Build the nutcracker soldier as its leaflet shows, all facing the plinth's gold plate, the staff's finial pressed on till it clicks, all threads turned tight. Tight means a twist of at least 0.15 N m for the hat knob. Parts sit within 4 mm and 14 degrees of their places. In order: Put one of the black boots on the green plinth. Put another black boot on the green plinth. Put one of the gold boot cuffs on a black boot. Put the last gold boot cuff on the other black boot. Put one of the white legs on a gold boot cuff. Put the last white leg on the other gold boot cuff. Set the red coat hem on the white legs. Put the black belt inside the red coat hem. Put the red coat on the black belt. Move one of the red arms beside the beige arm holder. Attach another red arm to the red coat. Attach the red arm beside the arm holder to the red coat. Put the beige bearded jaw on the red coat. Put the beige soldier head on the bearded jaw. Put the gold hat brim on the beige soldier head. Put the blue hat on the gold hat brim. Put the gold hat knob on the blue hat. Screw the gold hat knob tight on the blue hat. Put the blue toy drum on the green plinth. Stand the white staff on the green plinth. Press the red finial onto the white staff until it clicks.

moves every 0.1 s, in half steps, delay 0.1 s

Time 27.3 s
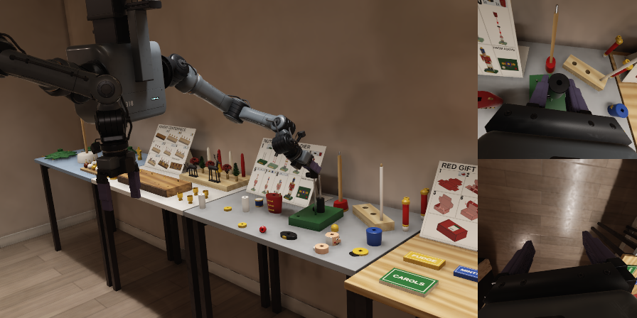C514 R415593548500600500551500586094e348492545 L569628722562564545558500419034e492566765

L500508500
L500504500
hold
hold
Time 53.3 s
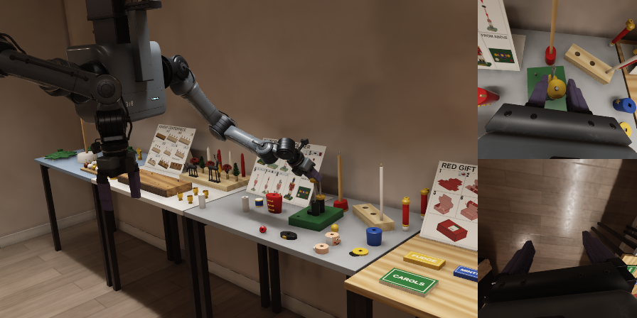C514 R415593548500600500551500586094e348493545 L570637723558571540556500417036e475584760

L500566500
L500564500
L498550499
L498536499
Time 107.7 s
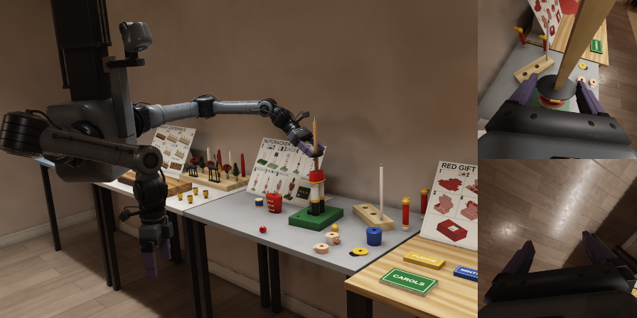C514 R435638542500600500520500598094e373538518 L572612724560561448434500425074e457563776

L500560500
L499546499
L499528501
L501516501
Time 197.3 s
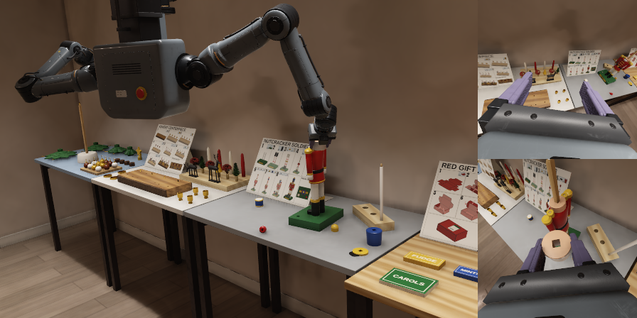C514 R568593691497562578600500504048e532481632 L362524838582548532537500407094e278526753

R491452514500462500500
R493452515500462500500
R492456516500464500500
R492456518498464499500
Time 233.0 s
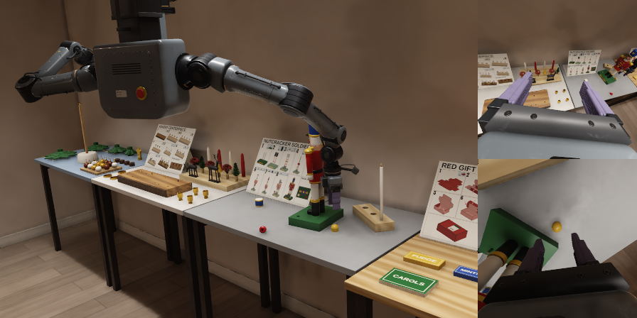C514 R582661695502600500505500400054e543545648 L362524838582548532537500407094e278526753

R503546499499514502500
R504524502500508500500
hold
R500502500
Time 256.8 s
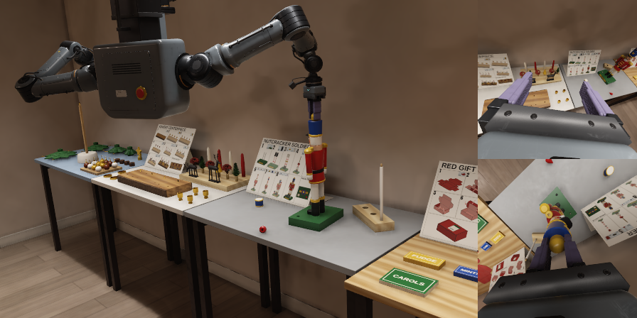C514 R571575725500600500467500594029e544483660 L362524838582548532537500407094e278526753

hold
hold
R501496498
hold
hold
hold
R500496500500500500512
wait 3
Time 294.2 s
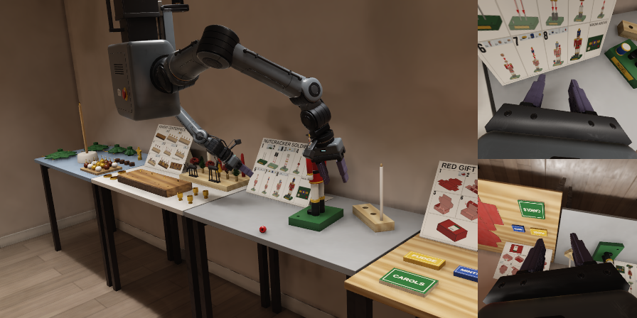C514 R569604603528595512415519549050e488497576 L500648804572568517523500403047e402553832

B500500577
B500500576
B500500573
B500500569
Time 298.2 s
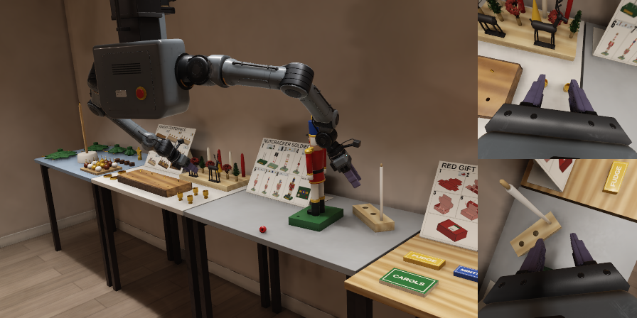C514 R605636688554584493475508403050e543529638 L431648835553568552570500429047e333553808

R528554506493472477500
R528556506493472477500
R529556509496474476500
R530556512497474477500
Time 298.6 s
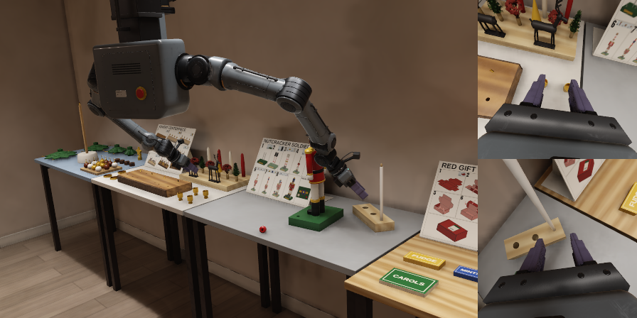C514 R611648689568574500496504400050e540542637 L431648835553568552570500429047e333553808

R528550511497476479500
R522534510499484484500
R515520507501490489500
R507508503501494494500
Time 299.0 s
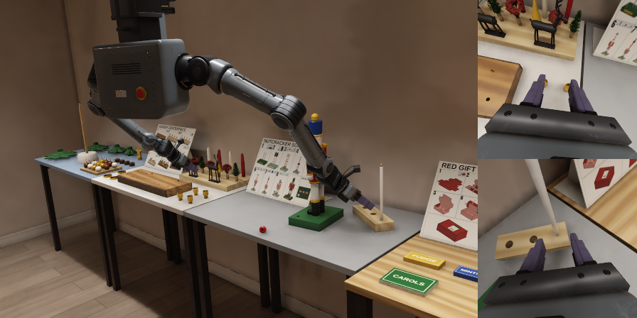C514 R616659691577564510512500401050e535555641 L431648835552568552570500429047e333553808

hold
hold
hold
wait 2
R501502498
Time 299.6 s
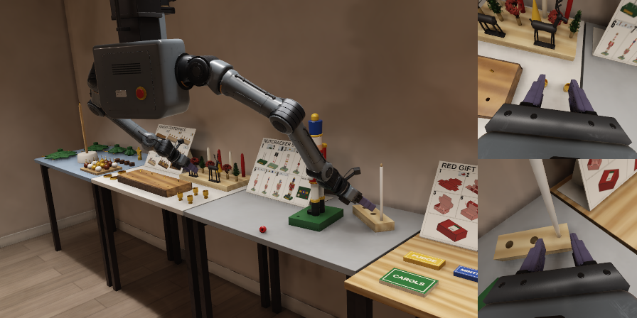C514 R617660692578561512515500401050e535557642 L431648835553568552570500429047e333553808

hold
hold
hold
R508506502
R519514502
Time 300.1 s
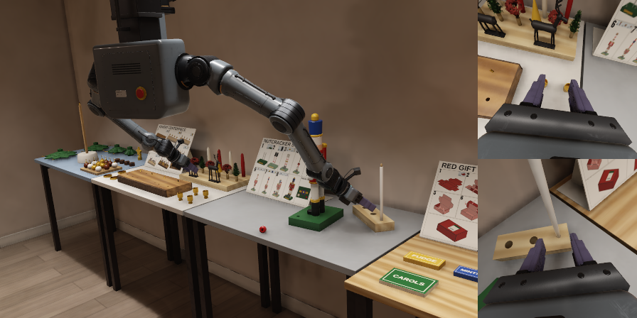C514 R617660691578561512515500401050e535557642 L431648835553568552570500429047e333553808

R532524506
R545532508
R543532507
R535526505
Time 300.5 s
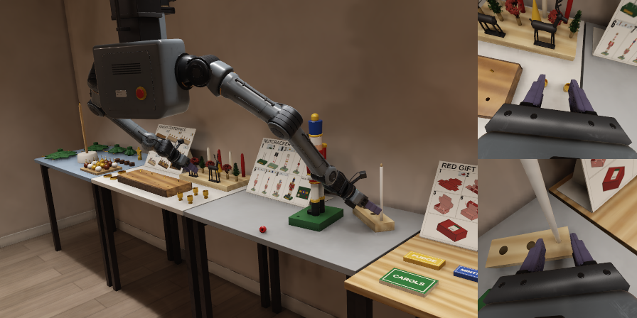C514 R623664692578561512515500401050e533565648 L431648835553568552570500429047e333553808

R525520503
R517512501
R508506502
hold
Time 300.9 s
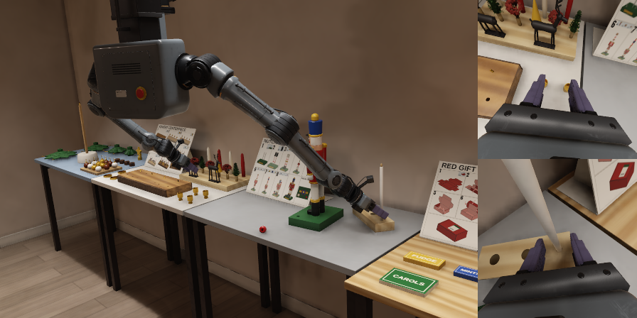C514 R630670693578561512515501401050e531571658 L431648835553568552570500429047e333553808

R500500500
R500500500500500500460
R500500500500500500460
R500500500500500500460
hold
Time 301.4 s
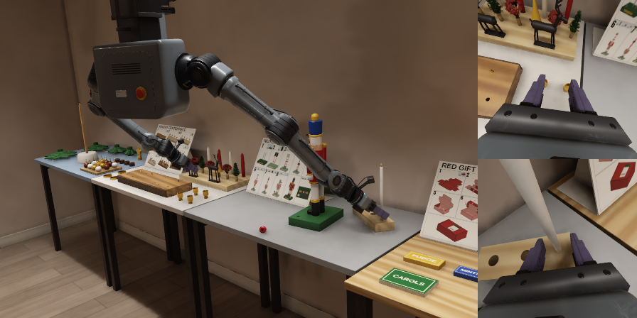C514 R630670694578561512515500401047e531571659 L431648835553568552570500429047e333553808

R500500500500500500460
hold
hold
hold
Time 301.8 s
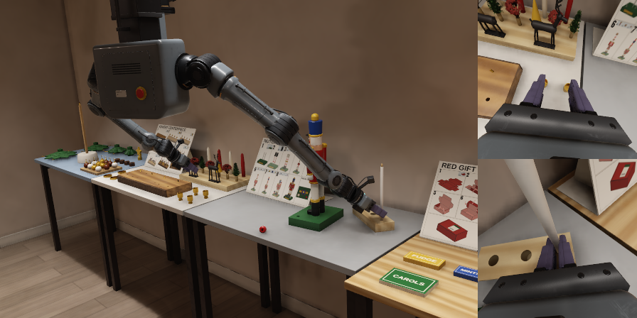C514 R630670694578561512515500401011e531571659 L431648835553568552570500429047e333553808

hold
hold
R501482498
R501462498
R503438499502502501500
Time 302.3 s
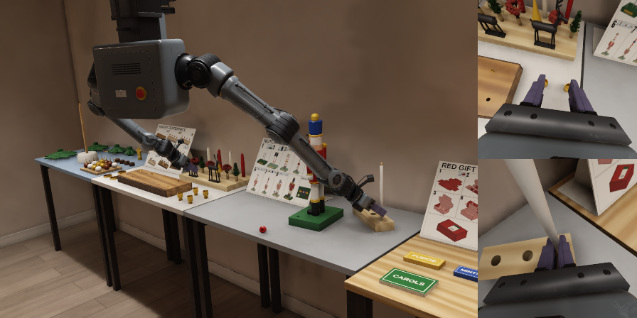C514 R630667694578561512515500401010e532570657 L431648835553568552570500429047e333553808

R500426500504504502500
R497438497507510503500
R491460496509516504500
R475474493511520505500
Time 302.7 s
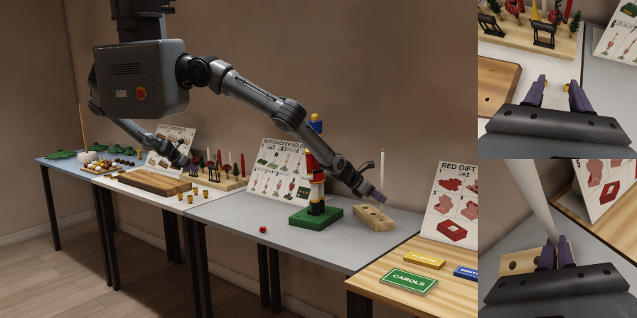C514 R630654693578562510509504401010e536558646 L431648835553568551570500429047e333553808

R459476490511524505500
R434478485509526504500
R413480484507528503500
R401486485504526502500
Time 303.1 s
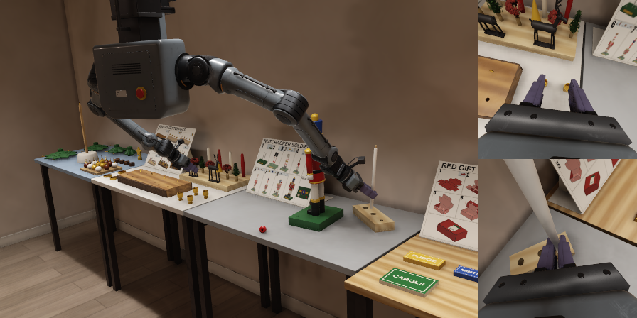C514 R618648690577564501490512401010e537550639 L431648835553568551570500429047e333553808

R398490488502524501500
R397496490499520502500
R395500493497518503500
R395502498497514503500
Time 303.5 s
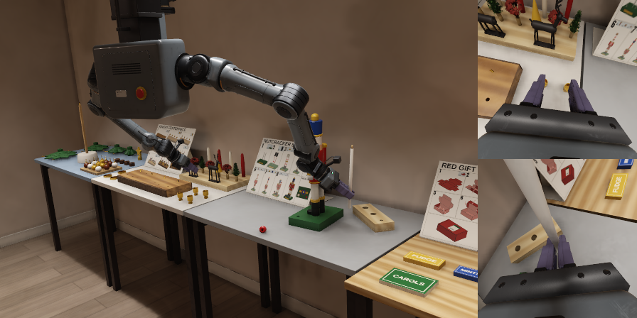C514 R595646687575565489474513404010e537544635 L431648835553568551570500429047e333553808

R395506502495512502500
R396510507495510502500
R397512514495506502500
R401514525493502501500
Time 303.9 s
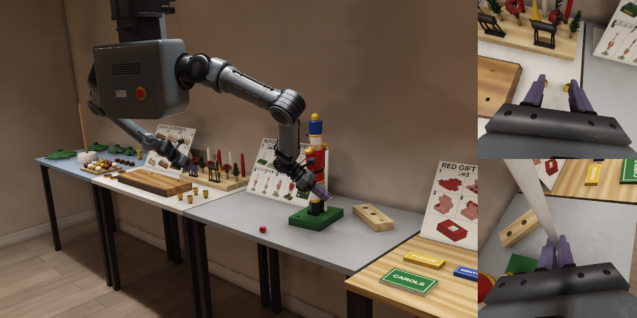C514 R572647688573566480466510406010e534549633 L431648835553568552570500429047e333553808

R407516534491500500500
R418518548491494500500
R431522563493486501500
R457522575494480499500
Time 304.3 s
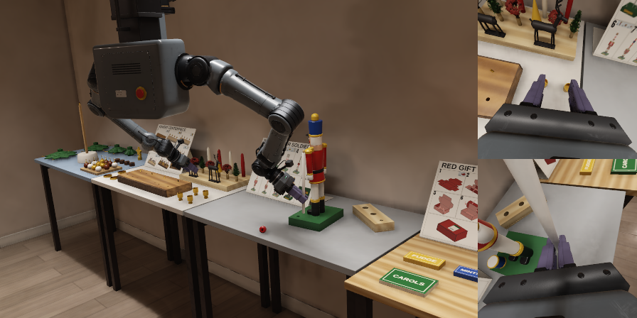C514 R552651697573565479469504405010e534558640 L431648835553568552570500429047e333553808

R478524582494476499500
R501524593496472498500
R518522599498468499500
R534518593499470497500
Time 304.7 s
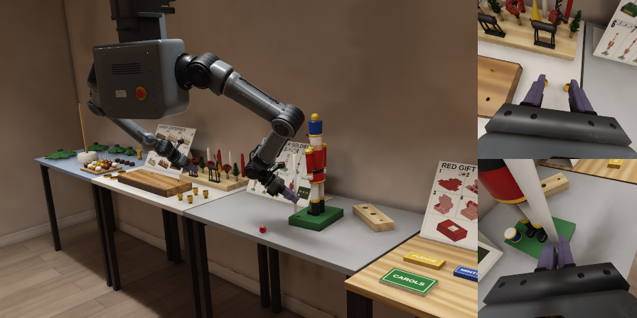C514 R549656716577563492489500401010e536564657 L431648835552568552570500429047e333553808

R536514578499474497500
R529508555500480500500
R518504533502488501500
R508502512
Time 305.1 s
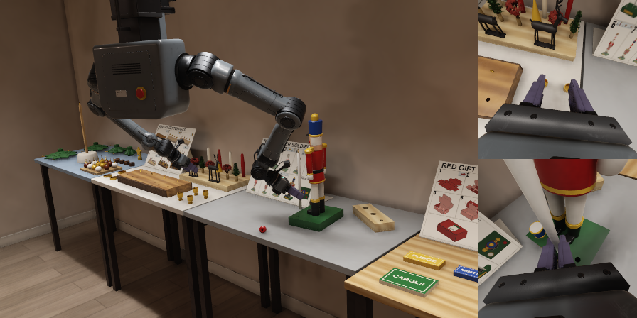C514 R556659732579561505506500400010e541560674 L431648835553568552570500429047e333553808

hold
hold
hold
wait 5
R495502487
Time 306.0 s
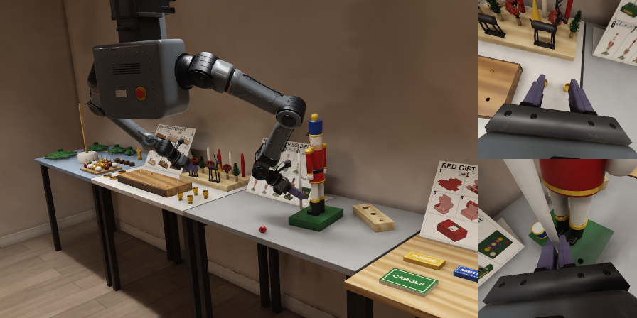C514 R556659732579562506507501400010e542559676 L431648835553568552570500429047e333553808

R488504473
R481506460
R478506452498500499500
R483508461
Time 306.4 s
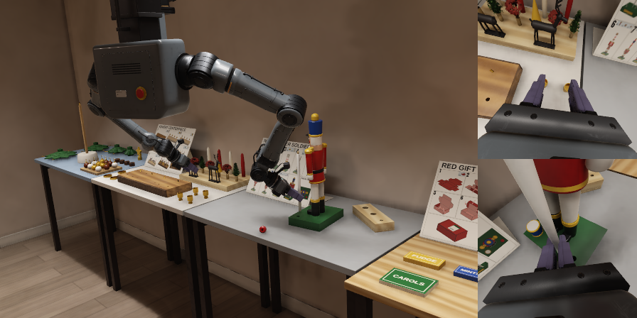C514 R554660727579562506508501400010e542558675 L431648835553568552570500429047e333553808

R489510475
R493514490501500498500
R497516497
R500512500500500500500
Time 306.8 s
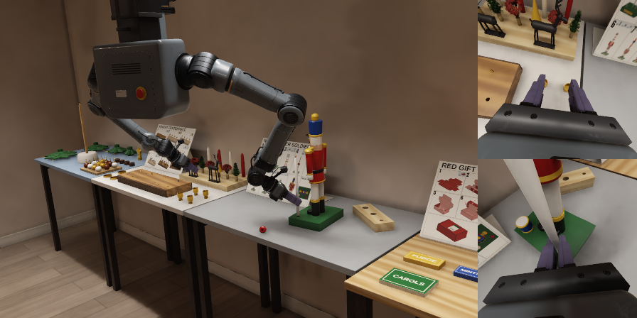C514 R551662721579561506508500400010e543557675 L431648835553568552570500429047e333553808

R500508500
R500504500
R500502500
hold
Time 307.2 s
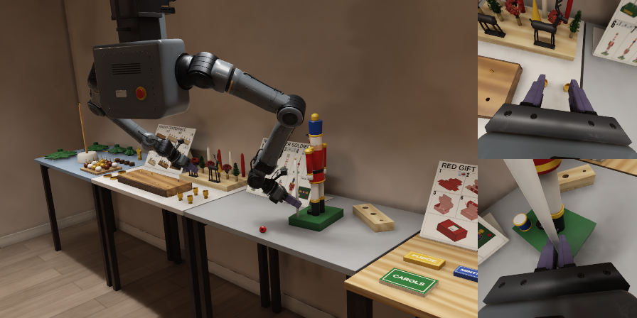C514 R551664721579561506508500400010e542558676 L431648835553568552570500429047e333553808

hold
R500510500
R500518500
R500520500
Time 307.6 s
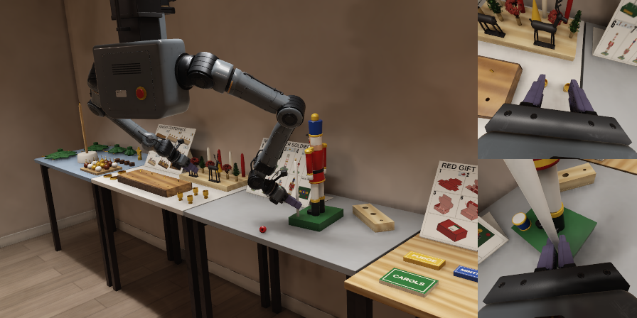C514 R551666721579561506508500400010e542559677 L431648835553568552570500429047e333553808

R500518500
R498514499
R498508499
R500504500
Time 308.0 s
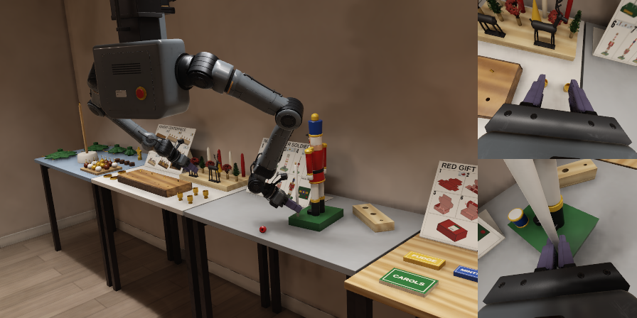C514 R551669721579561506508500400010e540561679 L431648835553568552570500429047e333553808

hold
hold
R500502500500500500516
hold
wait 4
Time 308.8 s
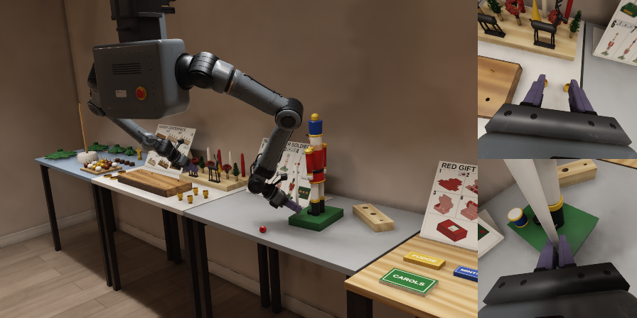C514 R551669721579561506508500400019e540561679 L431648835553568552570500429047e333553808

hold
hold
R494494499
R480484500
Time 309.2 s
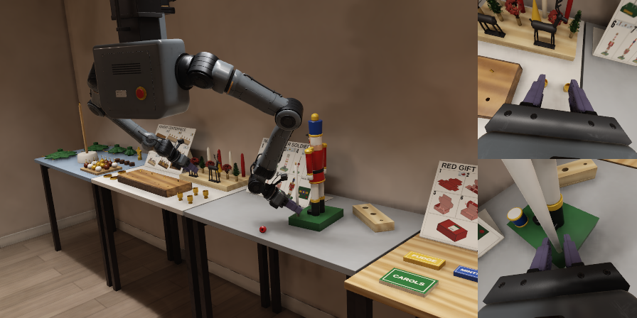C514 R551669721579561506508500400026e540561679 L431648835553568552570500429047e333553808

R466474497
R453464496
R455464497
R468474498
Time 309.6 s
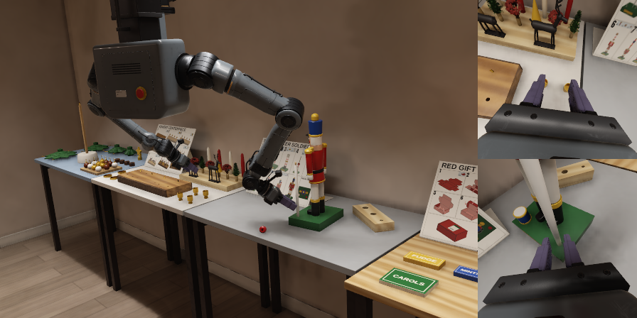C514 R544664720579561506508500400026e541561676 L431648835553568552570500429047e333553808

R483486499
hold
R498500499
hold
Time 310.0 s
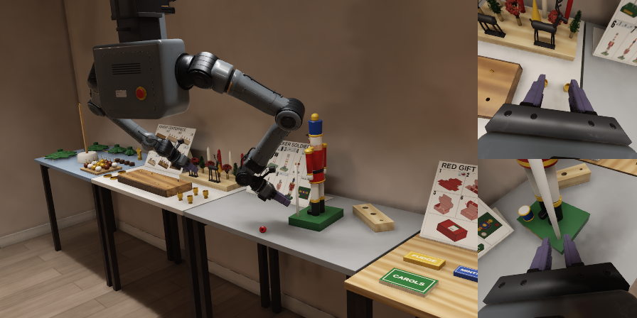C514 R539660720579561506508500400026e541561675 L431648835553568552570500429047e333553808

hold
R500498500 L500496500
R500488500e500486500 L500488500e500488500
R500474500e500472500 L500474500e500474500
R502462501e500462500 L500464500e500464500
R500454500e502456496 L500454500e497456501
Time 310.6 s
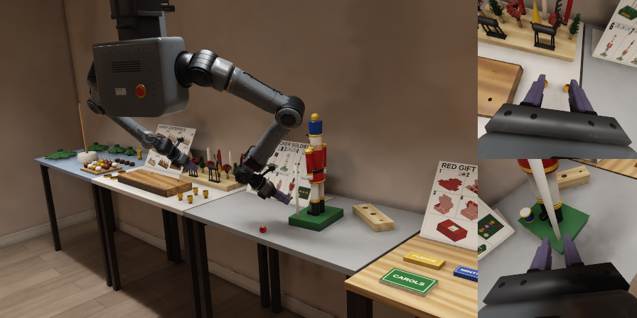C514 R539657720579561506508500400026e541558674 L431645835553568552570500429047e333550808

R500450500e503456495 L500450500e497454501
R500456500e501458498 L500456500e498458499
R500458500e500460500 L500458500e500460500
R500458500e500460500 L500458500e500458500
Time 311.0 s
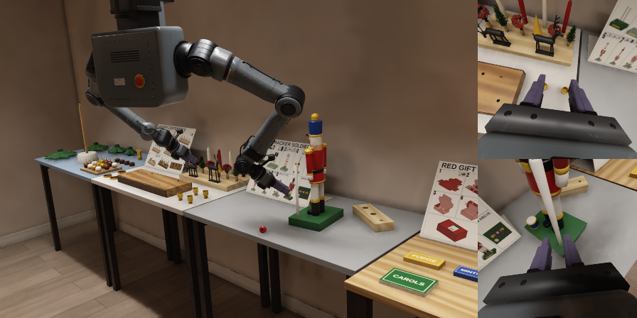C514 R539647720579561506508500400026e541548674 L431635835553568552570500429047e332540808

R500460500e500458500 L502460501e500460500
R500462500e500460500 L500462500e500460500
R500462500e500462500 L500462500e500460500
R500462500e499462502 L500462500e500462500
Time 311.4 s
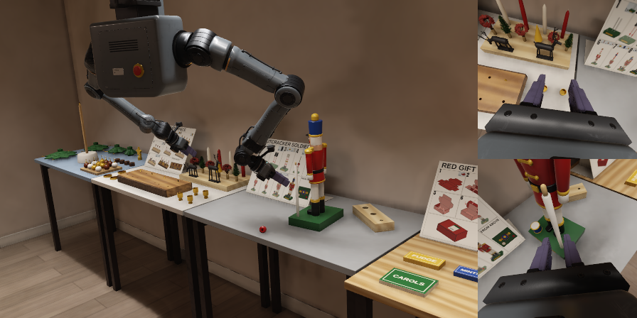C514 R539638720579561506508500400026e541539674 L431626835553568551570500429047e332531808

R500460500e500460500 L500460500e500460500
R500460500e500460500 L500460500e500460500
R500462500e500460500 L500462500e500460500
R500468500e498464504 L500468500e504464500
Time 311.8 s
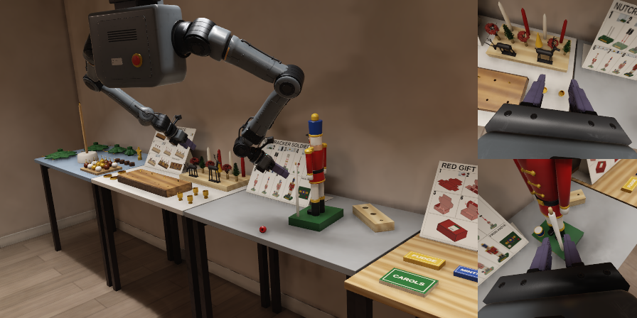C514 R539630720579561506508500400026e541530674 L431618835553568552570500429047e332522808

R500480500e497472507 L500478500e507472499
R500492500 L500492500
hold
hold
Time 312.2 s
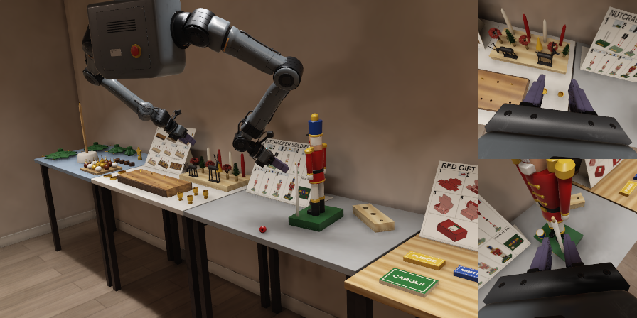C514 R539624720579561506508500400026e541524675 L431612835553568552570500429047e333517808

R500498500
hold
R497500501499500502500
R496504500499500506500
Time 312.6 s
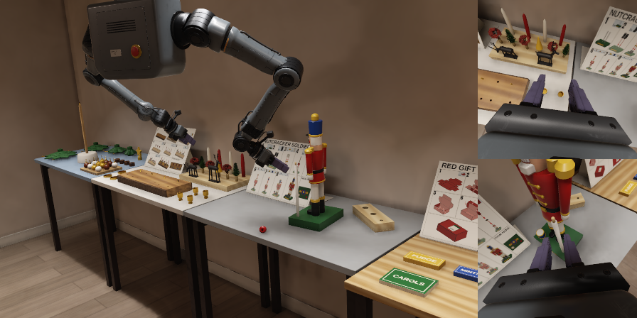C514 R539624720579561506508500400026e541525675 L431612835553568552570500429047e333517808

R491508500500500515500
R483514499499502526500
R478522494498504532500
R474528490499510530500e470528436
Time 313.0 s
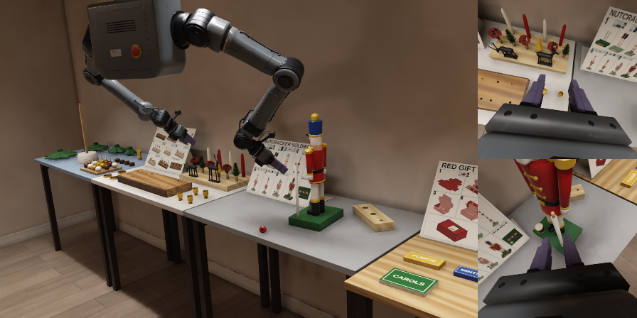C514 R537626720572570505507500400026e540525668 L431612835553568552570500429047e333517808

R474530490500516529506e460538444
R474536490503522528500
R474540486503528523523
R474540486502532519500
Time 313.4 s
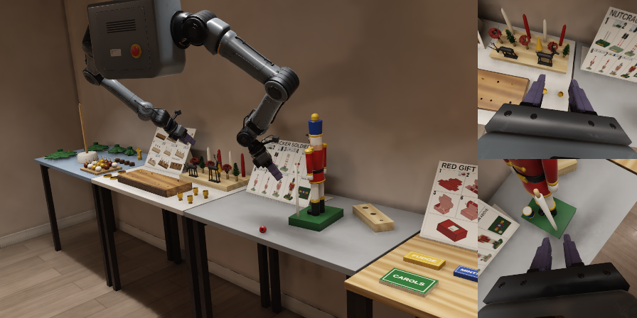C514 R531633717554584498495500400026e531533655 L431612835553568552570500429047e333516808

R474538486504534515525
R476538485504536511500
R478538485503536508500
R477536487502536505500
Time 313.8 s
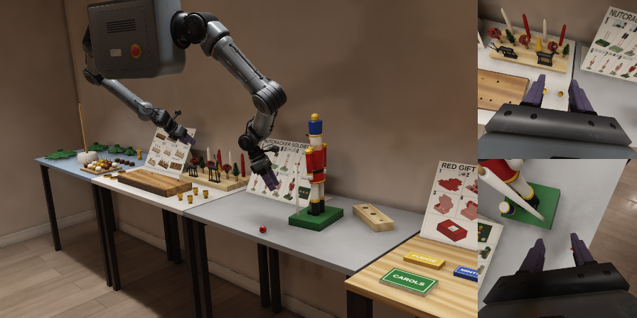C514 R525642714541590487470500405051e520543651 L431612835553568551570500429047e333517808

R479532488501538503500
R481530489501538503500
R484530488501538503500
R485528489500538500500
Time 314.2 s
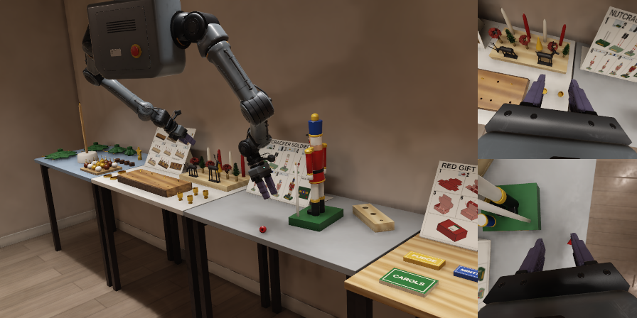C514 R521650711533592477444500417051e509551652 L431612835553568552570500429047e333517808

R484526491499538497500
R486526491499536497500
R486524491498536499500
R487522490498538499500
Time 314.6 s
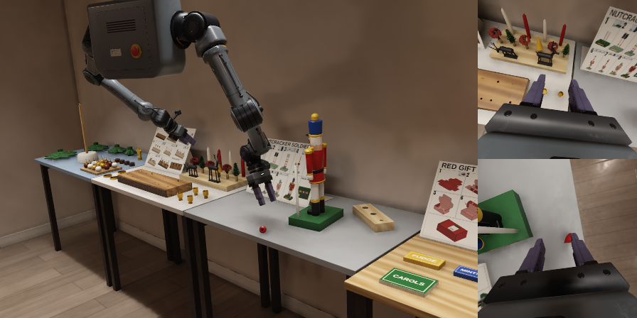C514 R517656709526591468422500437051e501556654 L431612835553568552570500429047e333517808

R488522492498538499500
R490520493496536498500
R490518493496536498500
R490518493496538498500
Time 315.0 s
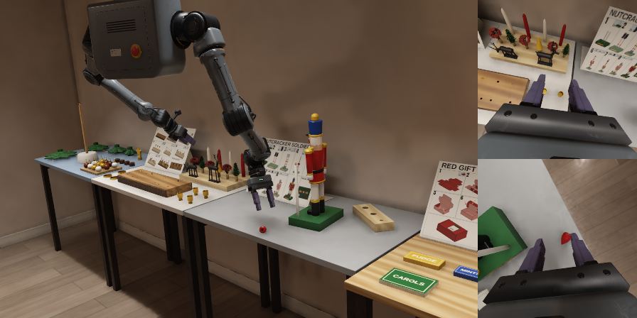C514 R515661707516590460407500462051e493560658 L431612835553568552570500429047e333517808

R492516494496538498500
R493514497496536498500
R494514495496536500500
R494514495496538500500
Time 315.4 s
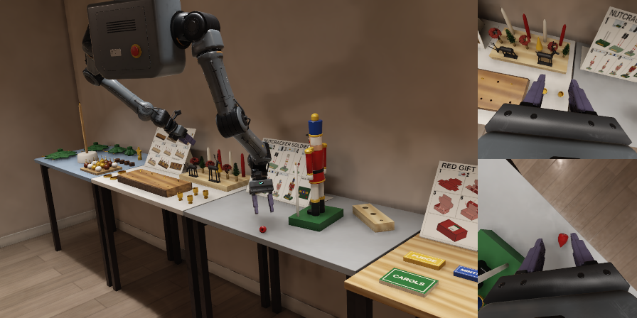C514 R513664705506589455401500487051e488562664 L431612835553568552570500429047e333517808

R493512497496538500500
R495510497496534500500
R496508498496530500500
R496506498497522501500
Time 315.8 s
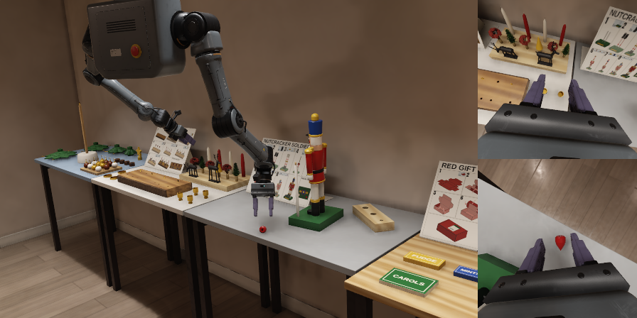C514 R511667704491587452402500519051e484564669 L431612835553568552570500429047e333517808

R498504499498514499500
hold
R500500500500502500500
hold
